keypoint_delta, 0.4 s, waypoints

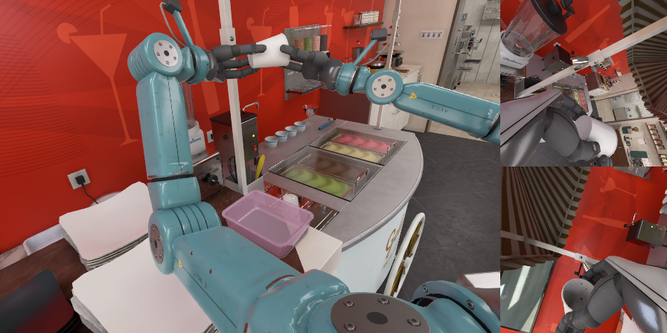R 59 68 624, -90 -40 -16, -25 18 95, 54, tips 16 10 125, 21 80 126, 4 78 125. L 9 72 612, 96 -10 27, 18 -51 -84, 40, tips 15 -16 124, 21 -72 125, 4 -72 125. Camera 521, -3 48 88, 100 7 0

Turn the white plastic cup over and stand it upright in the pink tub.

R500500500495503517504496482t500508499i500495499m500497499 L500500500498507513504492488t501495500i500505499m500502499
